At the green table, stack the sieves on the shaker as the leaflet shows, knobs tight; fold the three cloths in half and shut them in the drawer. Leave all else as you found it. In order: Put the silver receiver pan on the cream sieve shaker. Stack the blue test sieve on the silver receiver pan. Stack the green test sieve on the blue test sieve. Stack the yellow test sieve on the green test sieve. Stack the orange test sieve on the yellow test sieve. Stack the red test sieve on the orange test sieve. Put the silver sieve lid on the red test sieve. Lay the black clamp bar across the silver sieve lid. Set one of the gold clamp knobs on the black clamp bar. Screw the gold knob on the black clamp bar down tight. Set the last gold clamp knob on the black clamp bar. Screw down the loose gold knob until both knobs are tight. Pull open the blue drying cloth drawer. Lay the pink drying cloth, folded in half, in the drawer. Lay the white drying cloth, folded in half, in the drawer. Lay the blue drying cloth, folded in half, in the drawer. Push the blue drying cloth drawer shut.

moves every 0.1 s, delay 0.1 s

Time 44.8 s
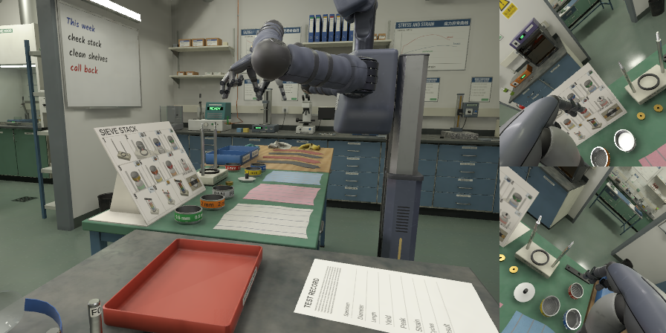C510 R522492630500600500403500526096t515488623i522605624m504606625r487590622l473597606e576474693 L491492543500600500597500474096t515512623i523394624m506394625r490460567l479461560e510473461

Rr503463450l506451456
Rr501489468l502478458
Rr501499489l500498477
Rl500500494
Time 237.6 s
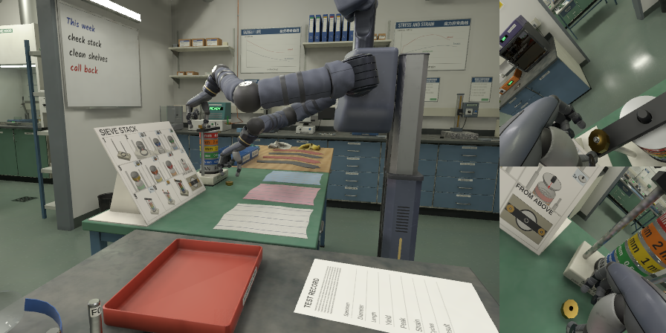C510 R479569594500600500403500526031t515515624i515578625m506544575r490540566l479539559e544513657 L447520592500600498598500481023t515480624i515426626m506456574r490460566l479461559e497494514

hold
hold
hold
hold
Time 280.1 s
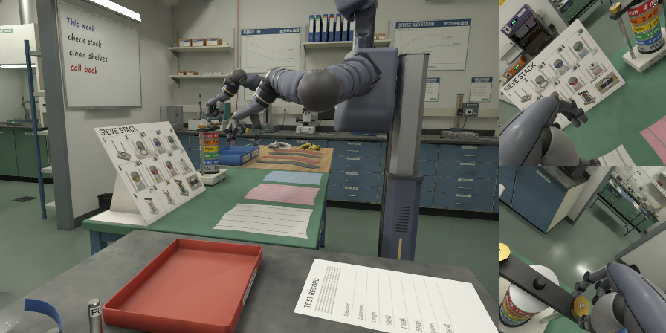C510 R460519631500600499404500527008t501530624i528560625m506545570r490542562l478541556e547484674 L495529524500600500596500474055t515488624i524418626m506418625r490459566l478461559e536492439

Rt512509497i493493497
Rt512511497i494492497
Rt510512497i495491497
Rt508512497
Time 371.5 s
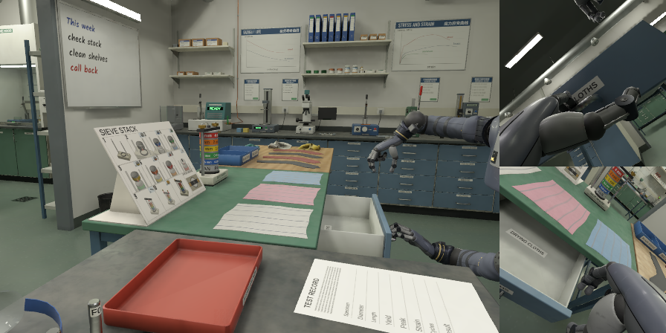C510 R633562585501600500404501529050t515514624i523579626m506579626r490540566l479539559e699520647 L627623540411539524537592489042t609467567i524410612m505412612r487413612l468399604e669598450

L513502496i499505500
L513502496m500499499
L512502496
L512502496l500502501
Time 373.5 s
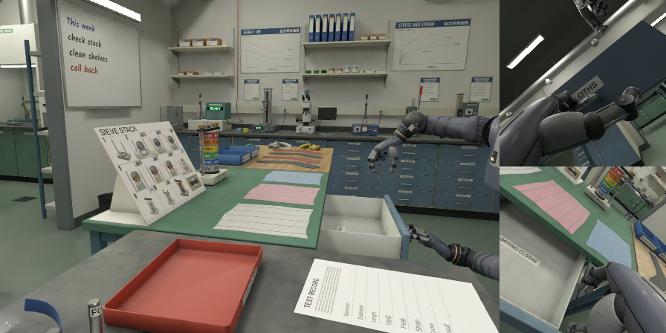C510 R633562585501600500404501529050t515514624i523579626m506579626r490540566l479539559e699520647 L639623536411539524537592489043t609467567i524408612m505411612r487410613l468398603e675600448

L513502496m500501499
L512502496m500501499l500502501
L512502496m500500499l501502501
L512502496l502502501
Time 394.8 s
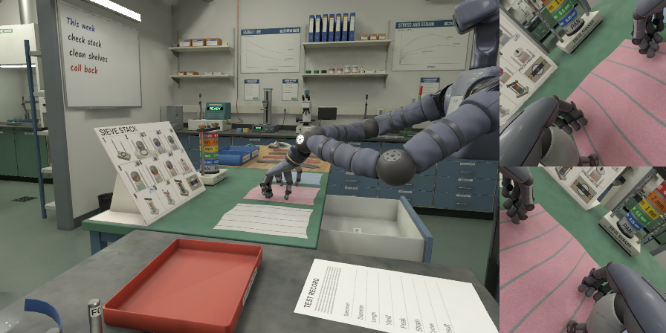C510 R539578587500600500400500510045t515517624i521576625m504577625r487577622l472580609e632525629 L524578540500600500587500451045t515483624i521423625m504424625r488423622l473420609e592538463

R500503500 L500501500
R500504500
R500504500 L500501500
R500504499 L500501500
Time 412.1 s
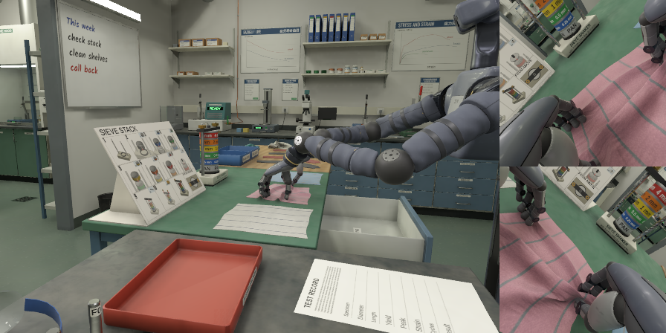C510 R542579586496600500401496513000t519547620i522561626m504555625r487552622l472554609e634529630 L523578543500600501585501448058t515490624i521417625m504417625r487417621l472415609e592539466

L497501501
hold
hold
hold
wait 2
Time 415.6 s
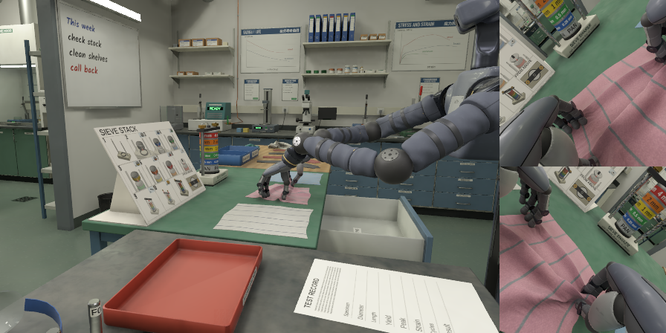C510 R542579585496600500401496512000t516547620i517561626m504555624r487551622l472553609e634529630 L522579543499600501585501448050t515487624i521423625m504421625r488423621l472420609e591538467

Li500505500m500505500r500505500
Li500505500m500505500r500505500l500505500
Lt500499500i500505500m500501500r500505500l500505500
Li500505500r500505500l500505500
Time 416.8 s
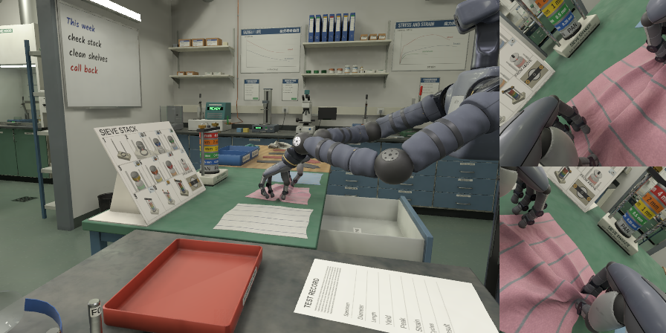C510 R542579585496600500401496512000t516548620i517561626m504555624r487551622l472553609e634529630 L522579543499600501585501448027t515478623i520443623m504427624r488436621l472433609e591538467

Rm501492496 L498504501t503476491i500512496m500510498r500504500l500505500
Lt502482493i500512497m500509499r500506500l500506500
L499504500t502482493i499514496m500508499r500506500l500505500
Lt502480492i498516494m500507499r500506500l500505500
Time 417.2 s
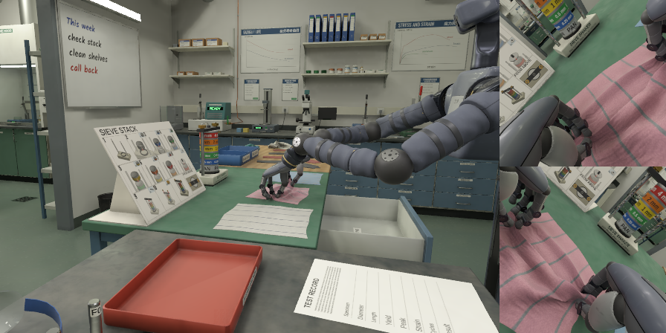C510 R542579585496600500401496512000t516547620i517561626m504555624r487551622l472553609e634529630 L522579543499600501585501448004t516461620i522448623m504437623r488440622l472438609e592539467

Lt503478491i498517493m500506499r500505500l500505500
Lt504477490i500519493m500505499r500505500l500505500
Lt504476489i499520492m500505499r500504500l500504500
Lt503475489i498521492m500506499r500504500l500504500
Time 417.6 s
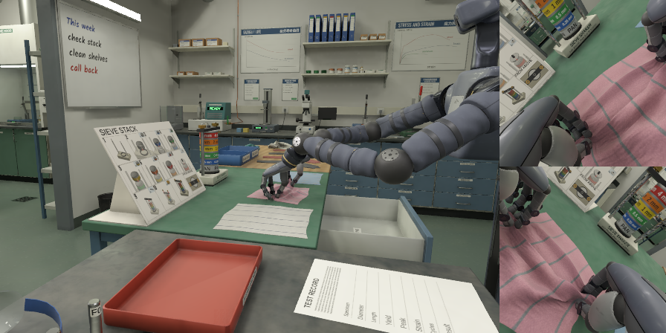C510 R542579585496600500401496512000t516547620i517561626m504555624r487551622l472553609e634529630 L522579543499600501585501448002t515462621i520448625m504442622r487446622l472444609e591538467

Lt504474488i498522491r500504500l500504500
Lt504473488i497522490m501506499
Lt504472487i497523489m501507498r500503499l501503500
L500505500r500503499
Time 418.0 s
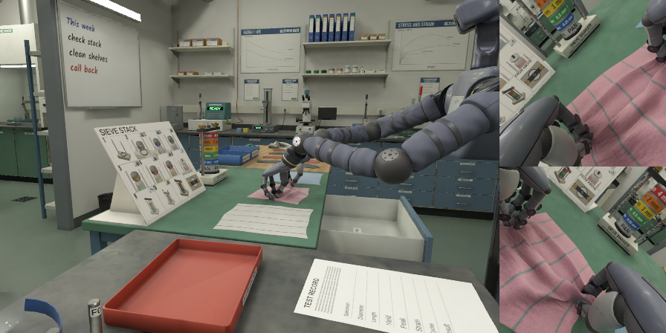C510 R542579585496600500401496512000t516547620i517561626m504555624r487551622l472553609e634529630 L522579543499600501585502448000t515461622i522449626m504443623r487450622l472449610e591538467

Ll500502500
L499506500m500507497
Lt505471486
L499505500
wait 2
R500506504 L499504500
R500505504 L499503500
R500502504 L499500500
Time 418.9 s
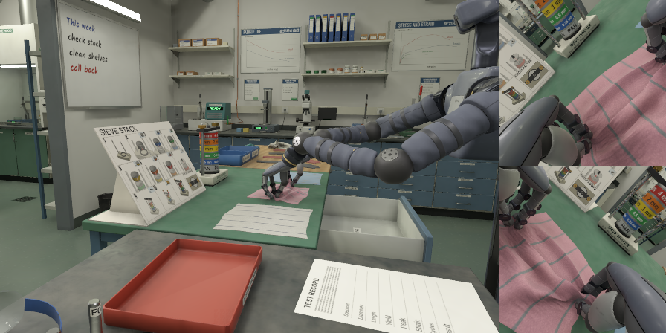C510 R542579585496600500401496512000t516547620i517561626m504555624r487551622l472553609e634529630 L522579544499600501585501448000t514461622i521448626m504444624r487452622l472451610e591538467

R500498503 L499496500
R500493502i503476491 L499491500
R500488501 L500486500
R500485500 L500485499
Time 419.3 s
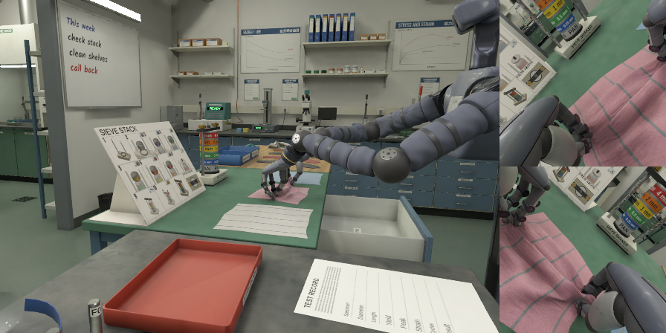C510 R542577586497600500401497512000t516547620i516561626m504555624r487551622l472553609e634528630 L521576544499600500585501448000t514460622i521448626m504445623r487453621l472451610e591538467

R500485500t503522488l500499500 L500485499
R499485500 L501485499500499500500
R499485501 L502485499
R499485500500499499500 L504486498500499500500
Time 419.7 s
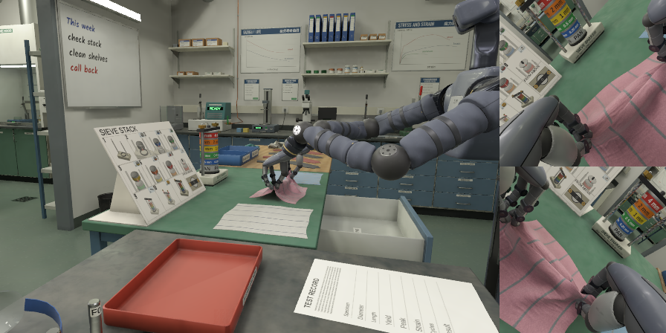C510 R542570586497600501401497513000t516547620i516561626m504555624r487551622l472552609e633525631 L522569543499600500586501449000t514460622i521448626m504445623r487453621l472451610e590535466

R499486501500498498500 L505486497500498499500
R498486501500498499500 L505486497499498499500
R497485501500498499500 L505486497499498500500
R498486501500498498500 L506486497500498500500
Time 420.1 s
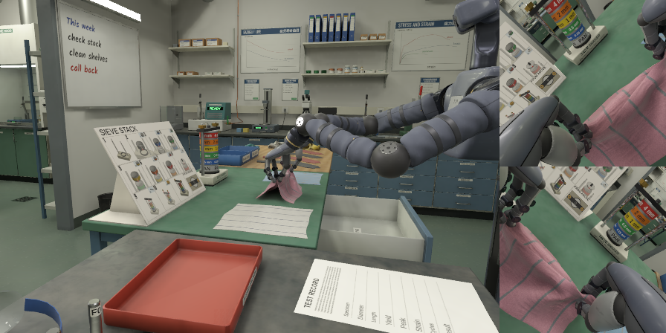C510 R541564586499600500401499510000t516547620i516561626m504555624r487551622l472552609e632522631 L524563542500600500587500451000t514460622i521448626m504445623r487453621l472451610e589534465

R498486501500498498500 L506486497500498499500
R499485500500498499500 L506487496499498499500m501507497
R500485500e497489502 L506487497499498500500
R502486501500499499500 L506486497
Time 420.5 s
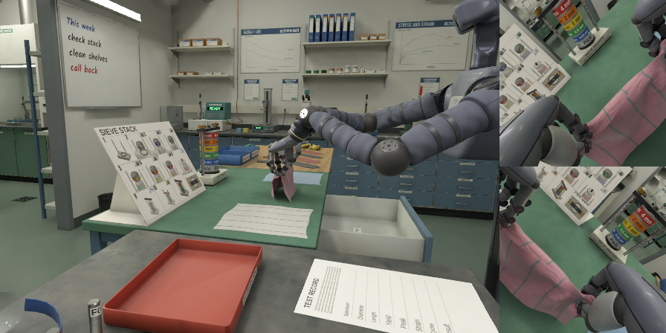C510 R540557586501600500400501507000t516547620i516561626m504555624r487551622l472552609e630519631 L527557541500600499589499454000t514460622i521448626m504445624r487453621l472451610e588532464

R504487500 L506486497
R505486499 L506486498
R505486499 L505486498
R505487499 L506487498
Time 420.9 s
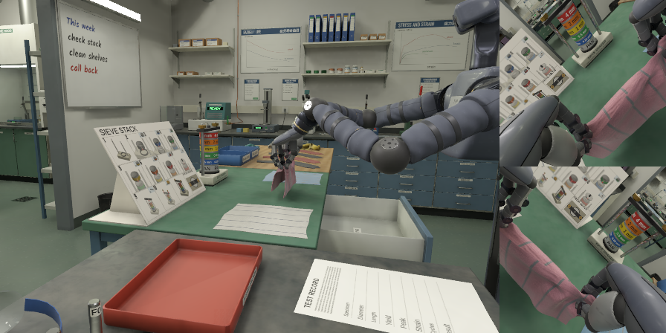C510 R542551586502600500400502506000t516547620i516561626m504555625r487551622l472552609e630515632 L529550540500600499589500454000t514460622i521448626m504445624r487453621l472451610e587531463

R505488499 L506488498
R505490500 L504490499
R503492500 L503492499
R502495500 L502494499
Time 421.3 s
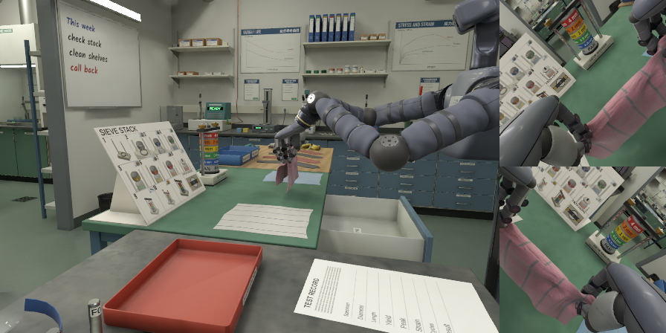C510 R544546586501600500400501506000t516547620i516561626m504555625r487551622l472552609e630513633 L531546539500600499589499454000t514460622i521448626m504445624r487453621l472451610e587529462

R502497499 L501496499
R501499500
hold
hold
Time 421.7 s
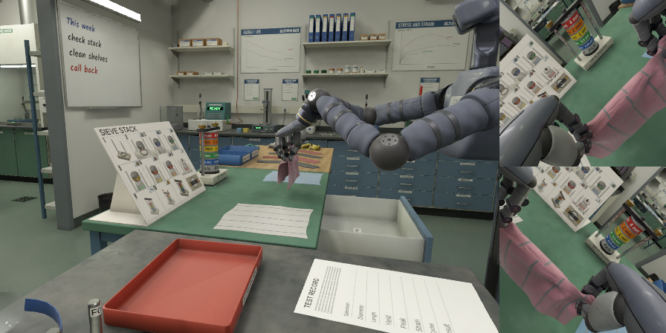C510 R544545585502600500400502506000t516547620i516561626m504555625r487551622l472552609e630513633 L532544539500600499589499454000t514460622i521448626m504445624r487453621l472451610e586528462

hold
hold
hold
hold
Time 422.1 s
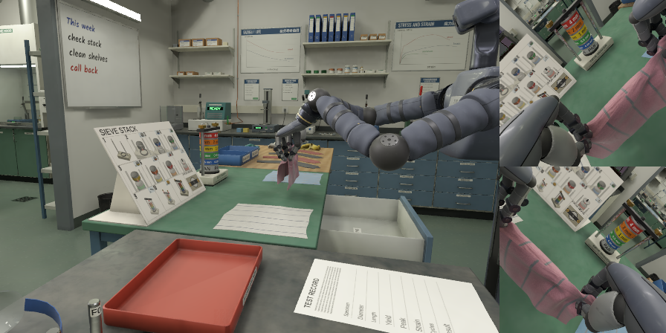C510 R544545585502600500400502506000t516547620i516561626m504555625r487551622l472552609e630513633 L532544539500600499589499454000t514460622i521448626m504445624r487453621l472451610e586528462

hold
hold
hold
hold
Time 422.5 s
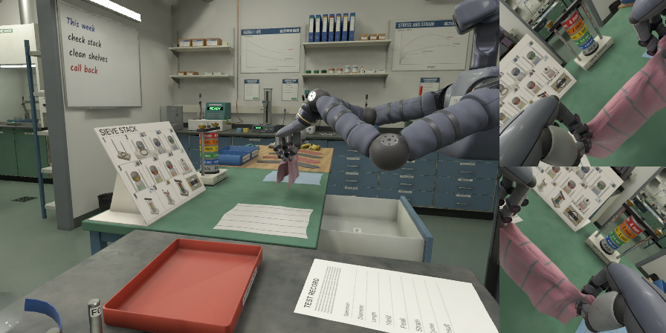C510 R544545585502600500400502506000t516547620i516561626m504555625r487551622l472552609e630513633 L532544539500600499589499454000t514460622i521448626m504445624r487453621l472451610e586528462

hold
R502500500 L502500499
R505499499 L505500498
R509499498 L509499497e501499493
R513499496 L512499496
R517499495501500501500 L517498495
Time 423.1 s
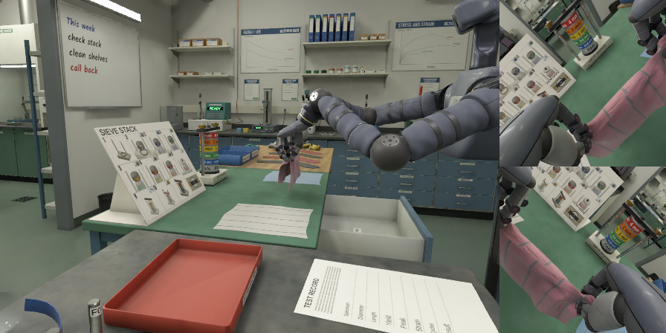C510 R546545585502600500400502506000t516547620i516561626m504555625r487551622l472552609e631513634 L534544539500600499589499454000t514460622i521448626m504445624r487453621l472451610e587529461

R521499494 L521499494
R524498493 L525499492
R527498492 L527499491501500500500
R528498491 L528498492
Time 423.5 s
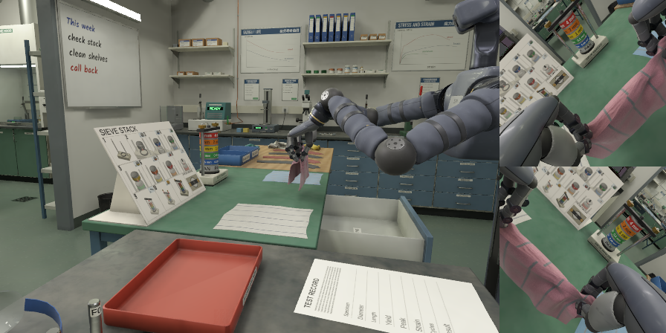C510 R555544582500600501400500506000t516547620i516561626m504555625r487551622l472552609e634514637 L543544536500600499589500454000t514460622i521448626m504445624r487453621l472451610e589531456

R528498491500500500500e508500508 L528499492
R528500492e508499508 L528501492
R528502492500500500500 L528502492
R528504493500500501500 L528504493500500500500
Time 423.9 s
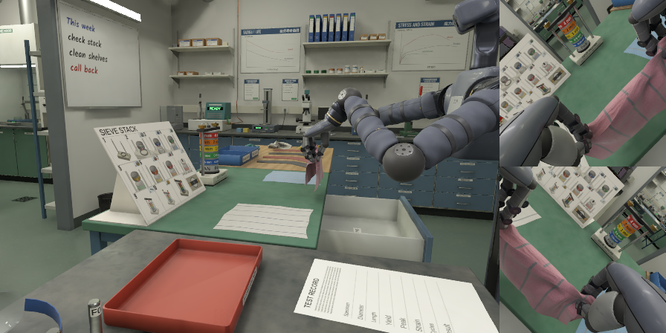C510 R568544578500600501400500506000t516547620i516561626m504555624r487551622l472552609e638514641 L555544532500600500589501454000t514460622i521448626m504445624r487453621l472451610e592534451

R527506493500499502500 L527506493501500501500
R527509493 L527508492
R527510492500500501500 L527510493500500501500
R525511493500500502500 L525511493501500502500
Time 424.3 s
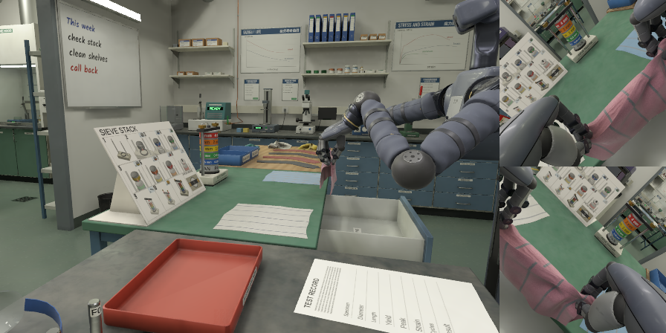C510 R580546575497600501400497506000t516547620i516561626m504555624r487551622l472552609e642517643 L568546529498600502589502455000t514460622i521448626m504445624r487453621l472451610e595537446

R523512494500500502500 L523512494
R518516495500500502500 L519516495501501502500e511506487
R513520497500500502500 L513521496501500503500
R507525498500500503500e510510502 L507524498501500503500
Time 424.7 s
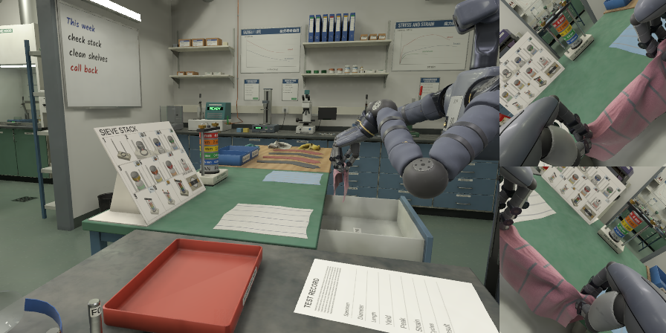C510 R590552572494600501400494506000t516547620i516561626m504555624r487551622l472552609e646522644 L578552526495600503589506454000t514460622i521448626m504445624r487453621l472451610e601541441

R503528499500500504500 L503527499502500503500
R502529500501500504500 L501529500502500503500
R501529501501500503500 L501529500501500503500
R500529501500500502500 L501529500501500502500
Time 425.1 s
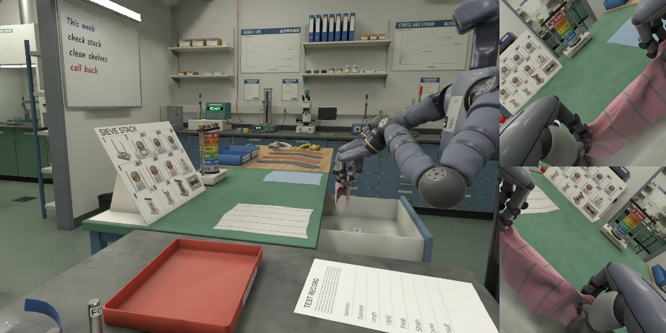C510 R592564571488599501401488506000t516547620i516561626m504555624r487551622l472552609e651528645 L579564526490599505589511455000t514460622i521448626m504445624r487453621l472451610e608545435

R500528500500500502500 L500529500501500501500
R500526500 L500526499
R500523500e505507499 L500523499
R500519500e503504499 L500519500
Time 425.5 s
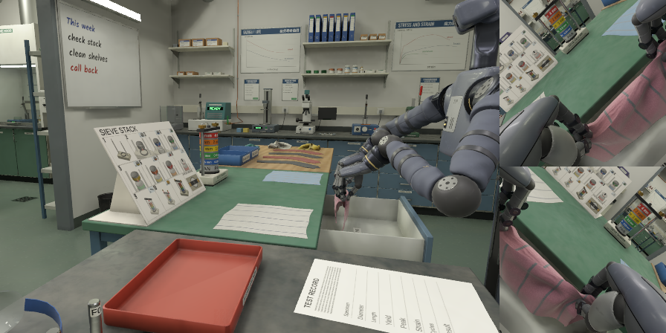C510 R592577571486599502401486505000t516547620i516561626m504555624r487551622l472552609e656534644 L580576526488599506588513455000t514460622i521448626m504445624r487453621l472451610e614549432

R500514500 L500515500
R501510501 L500509500
R500506500 L500505500
hold
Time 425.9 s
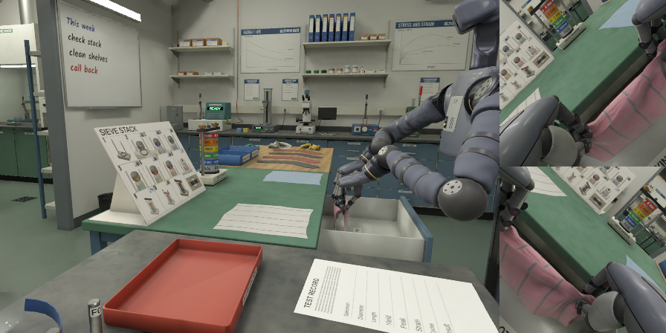C510 R592583571486599502401486505000t516547620i516561626m504555624r487551622l472552609e657535644 L579583526488599506588513455000t514460622i521448626m504445624r487453621l472451610e617551431

R500500500
L500500500
hold
hold
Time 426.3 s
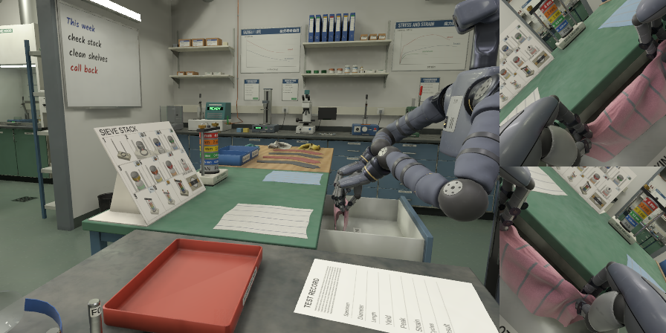C510 R592584571486599502401486506000t516547620i516561626m504555624r487551622l472552609e657536643 L579584526488599507588513455000t514460622i521448626m504445624r487453621l472451610e617551431

hold
L501499500
L502498500
hold
hold
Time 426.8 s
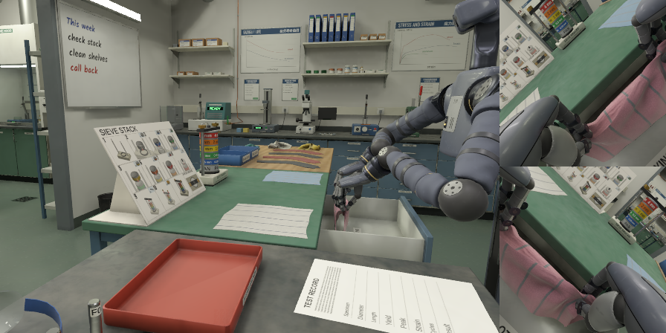C510 R592584571486599502401486506000t516547620i516561626m504555624r487551622l472552609e657536643 L580583526488599507588513455000t514460622i521448626m504445624r487453621l472451610e617551431

hold
hold
R500501500 L500501500
R501502500 L500502499
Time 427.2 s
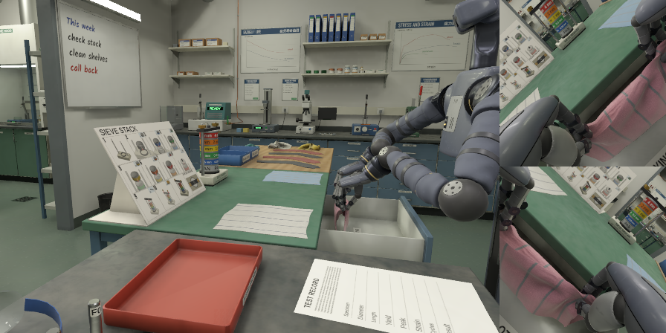C510 R592584571486599502401486506000t516547620i516561626m504555624r487551622l472552609e657536643 L580583526488599507588513455000t514460622i521448626m504445624r487453621l472451610e617551431

R502503500 L501504499
R502505500499500499500 L501505499
R502507500 L501507499
R503508499500500499500 L502509499499501500500
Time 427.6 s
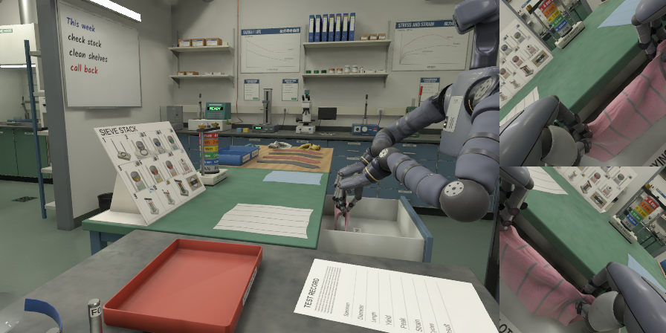C510 R592586571487599501401486506000t516547620i516561626m504555624r487551622l472552609e658536643 L580585525488599507588513455000t514460622i521448626m504445624r487453621l472451610e618551431

R505509498500500499500 L503511499
R506510498500500499500 L505512498499500499500e503500498
R507510498500500499500 L507511497e503500497
R508510498500500499500 L508510497500500499500
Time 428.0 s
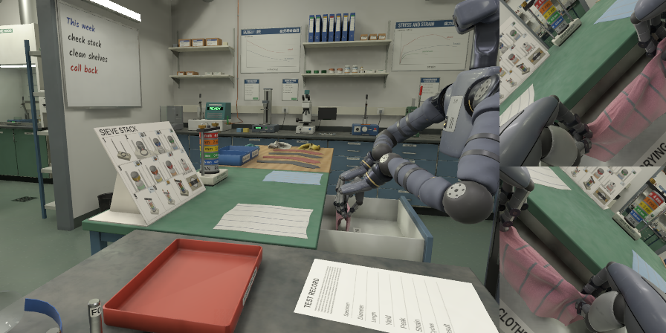C510 R594590571488599501401488506000t516547620i516561626m504555624r487551622l472552609e659538643 L582590525489599505588512454000t514460622i521448626m504445624r487453621l472451610e619552430

R508509498500500499500 L509510498500500499500
R509509498500500499500 L509510498499500499500
R509509498500500499500 L509510497
R508509498500500499500 L510509497499500499500
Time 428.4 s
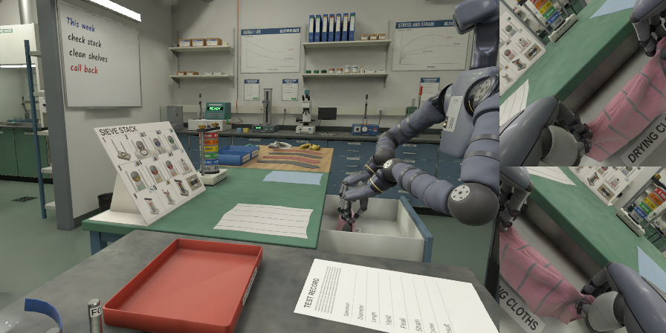C510 R598594570490599501401490506000t516547620i516561626m504555624r487551622l472552609e661540642 L585594524491599505588511454000t514460622i521448626m504445624r487453621l472451610e621553429

R509509498500500498500 L510509497
R509509498 L510509497500500499500
R509508498500500499500 L510509497499500498500
R510509498500500498500e502502499 L510509497
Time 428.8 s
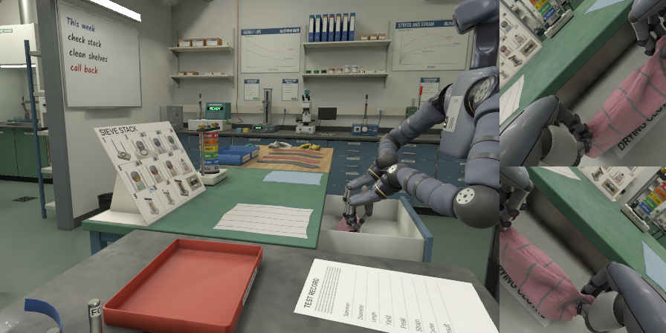C510 R602598569492600500401492506000t516547620i516561626m504555624r487551622l472552609e663542642 L590598523492600504588509454000t514460622i521448626m504445624r487453621l472451610e624554428

R510509498e501502499 L510509497499500499500
R509508498500500499500 L511508497499500498500
R509508497500500498500 L511507497
R509508497 L511508497499500499500
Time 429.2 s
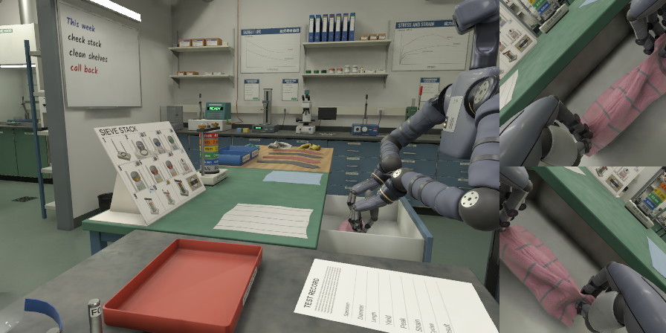C510 R606602568494600500400494505000t516547620i516561626m504555624r487551622l472552609e664544641 L595602521495600502589506454000t514460622i521448626m504445624r487453621l472451610e627555427

R510507497500500498500 L511508497499500498500
R510507497 L511507497
R510507497500500499500 L511506496
R511506498500500499500 L512506496499500499500
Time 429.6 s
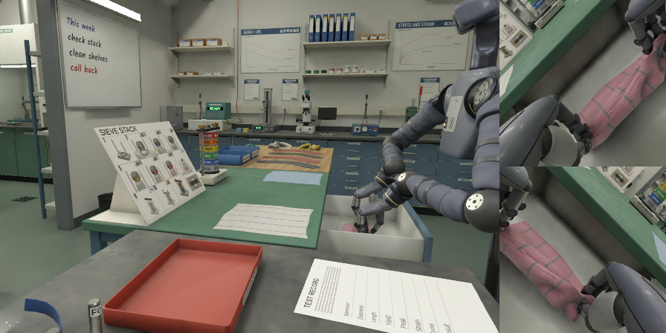C510 R610605566496600500400496506000t516547620i516561626m504555624r487551622l472552609e665545640 L600606520497600502589504454000t514460622i521448626m504445624r487453621l472451610e630556426

R511506497500500498500 L512505497e503499498
R510506498 L512505497500500498500
R509505498500500499500 L510505496
R509504498 L510504497499500499500
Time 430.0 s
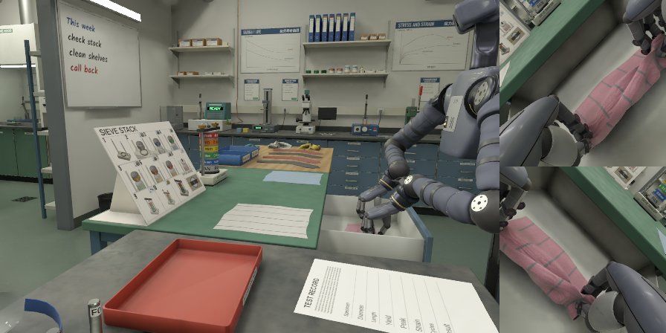C510 R615608565498600500400498506000t516547620i516561626m504555625r487551622l472552609e667547639 L605608518498600501589502454000t514460622i521448626m504445624r487453621l472451610e632555425

R507503498500500499500 L508502498
R505502499 L506502499
R504501500 L504502499
R503501500 L502501499
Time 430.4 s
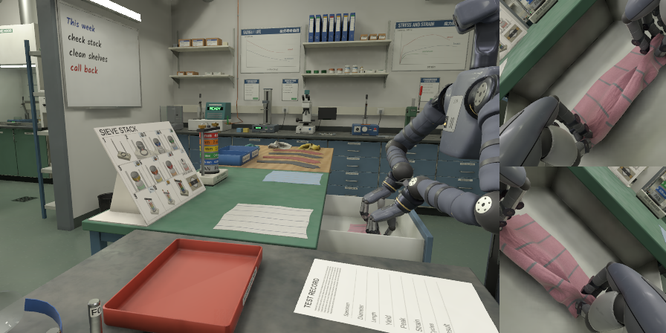C510 R618609564500600500400500505000t516547620i516561626m504555625r487551622l472552609e669548639 L609610517499600500589501454000t514460622i521448626m504445624r487453621l472451610e634556425

hold
hold
hold
R500500500t503518491i504478491m501494497r500501500l500502500 Lt504476489i498521490m500505498r500498501l500498500
R501500500t501502499i504490496m500503499r500509501l499507501 L501500499t503492497i499505497m500496500r499489501l499491501
